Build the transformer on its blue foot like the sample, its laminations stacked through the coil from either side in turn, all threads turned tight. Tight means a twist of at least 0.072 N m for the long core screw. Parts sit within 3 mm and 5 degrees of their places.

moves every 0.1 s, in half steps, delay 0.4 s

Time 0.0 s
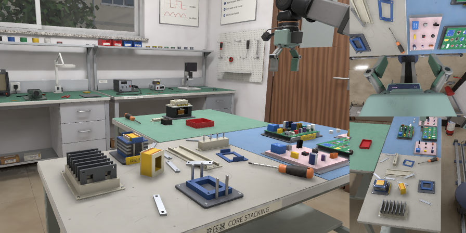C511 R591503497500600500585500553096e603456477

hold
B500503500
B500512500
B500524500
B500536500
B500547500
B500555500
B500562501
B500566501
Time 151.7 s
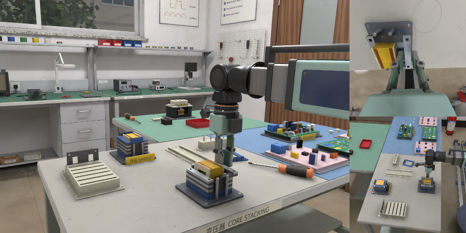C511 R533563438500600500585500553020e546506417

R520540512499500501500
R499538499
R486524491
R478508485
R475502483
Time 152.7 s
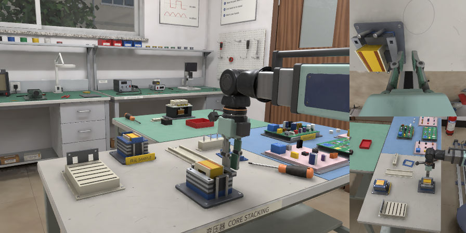C511 R537566441497600498585503553020e551509420

hold
hold
hold
hold
R515494510
R528488523500498500500
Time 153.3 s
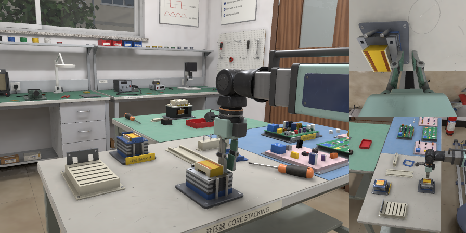C511 R535566440497600498585503553020e549509419

R531480534500494503500
R516476540500486503500
R485474542501476504500
R451474542503466506494
R413472540504454507500
R381472538504444510500
R358476534504440510500
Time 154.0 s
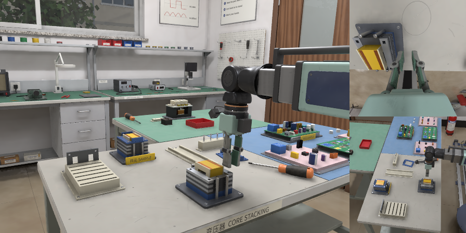C511 R539564444496600498583504555020e553507423

R344480531503438511500
R337484527504438513500
R334486524504438513500
R333488523504440513500
R334490521505440511500
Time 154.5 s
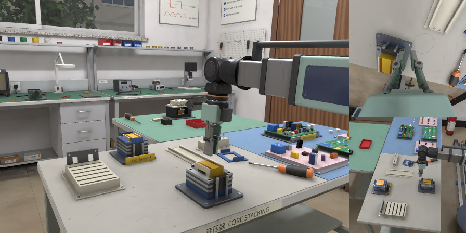C511 R522558452492600498562506578014e540503432

R333494520504440510500
R334496518504440510500
R334500518503440511500
R334502518504440513500
R334504518504438513500
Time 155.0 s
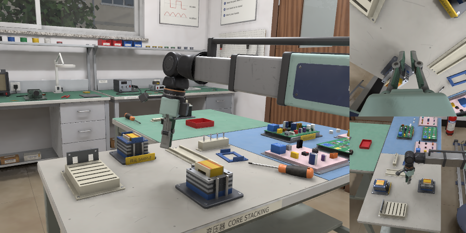C511 R489556458485599496523507597014e513501440

R338506517504438513500
R353508514503442511500
R371508513503450511500
R398508510503462509500
R426508507503476506500
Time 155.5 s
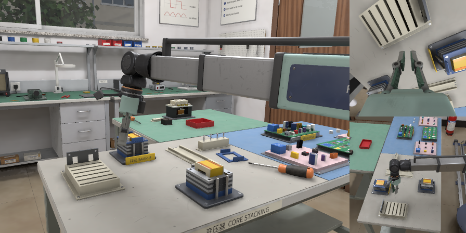C511 R456555462481598492481505598014e484501449

R456506503
hold
R493500501500498500500
hold
hold
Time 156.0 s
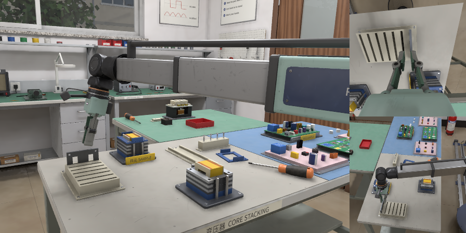C511 R431557465478597487450500586014e462503455

hold
hold
R500514500
R499528501
R499540501
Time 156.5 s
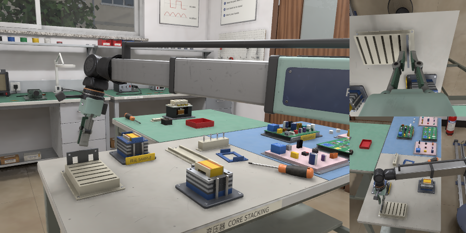C511 R429557465478597487448500585014e459503456

R499540501
R500528500
hold
hold
R500502500500500500486
R500500500
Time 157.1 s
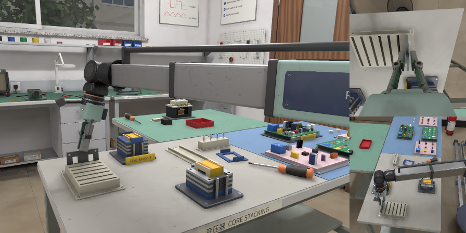C511 R428562466478597487448500585014e459507456

hold
hold
hold
hold
hold
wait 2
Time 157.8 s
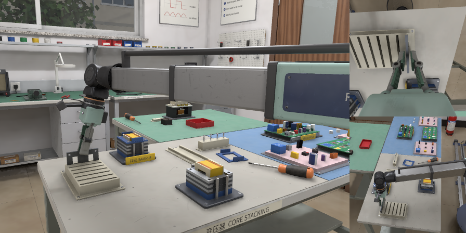C511 R429564466478597487448500585014e459509456

hold
R500482500
R500464500
R501450499
R503446497501500501500
R510452493506504500500
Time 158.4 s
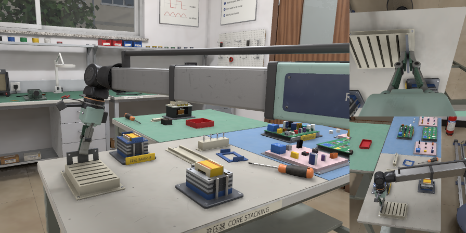C511 R429564466478597487448500585005e459509456

R520458486513508499500
R533466477523516495500
R544474468534524492500
R559478457545532489500
R573484449555540488500
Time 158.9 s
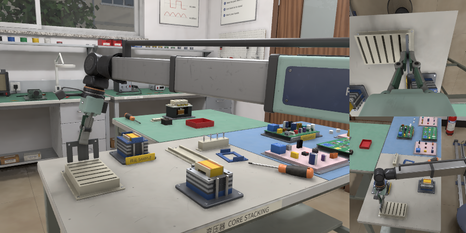C511 R429555465478597488449499586005e460502456

R585490438562544487500
R594494434565548487500
R600500428567550486500
R606504425570550486500
R606508423570550486500
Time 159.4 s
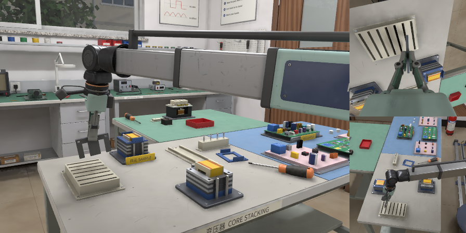C511 R440551457485597519465477591005e466497435

R609510423571550484500
R609514423570550486500
R607516424571550484500
R606520425570550486500
R605524427568552484500
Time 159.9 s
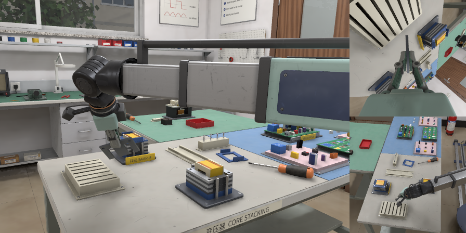C511 R460552443509578562491439579005e476506399

R600528431568552484500
R594530437565550484500
R583532445560544487500
R574532456551538487500
R564534469538530491500
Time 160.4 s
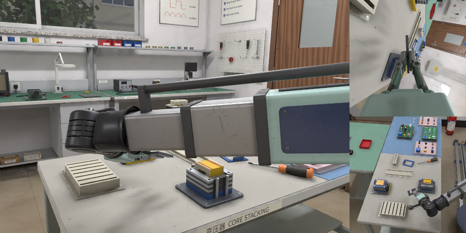C511 R481555427541540582504409542005e480526373

R554534481527522493500
R543534495516514496500
R531530503
R520520506
R510510504
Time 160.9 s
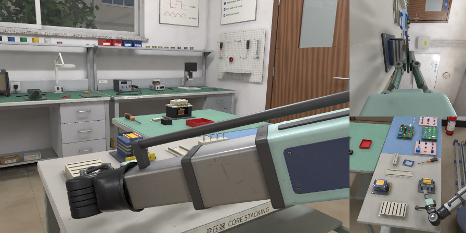C511 R497562418565505576502400505005e482549367

hold
hold
hold
hold
hold
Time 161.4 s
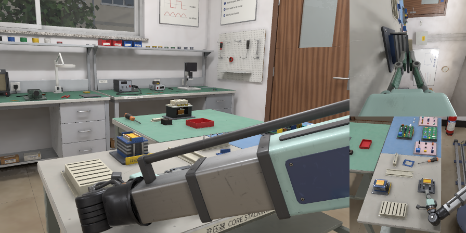C511 R502566418568501573501400500005e485557368

R500502500501500499500
R500502503
hold
R500502503
hold
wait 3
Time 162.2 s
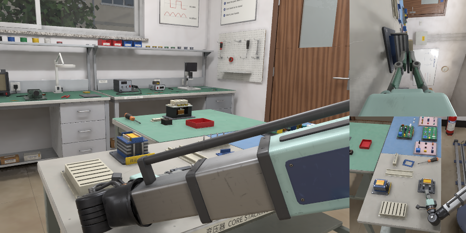C511 R502567418568501573501400500005e485557369

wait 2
R506500503
R508500506
R513498507
R513498507
R514498509
R514500509
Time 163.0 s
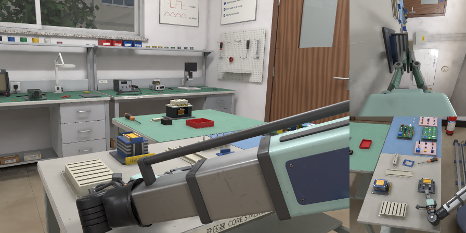C511 R502567418568500573500400500005e485558369

R514500509
R513500507
R513500507
R514498509
R514498509
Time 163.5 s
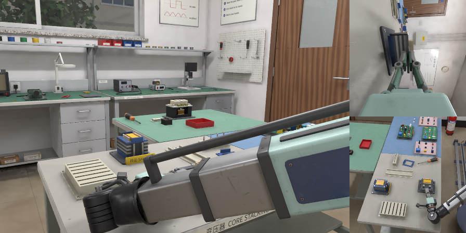C511 R505567420568501573501400500005e487557370

R514500509
R513500507
R510500507
hold
hold
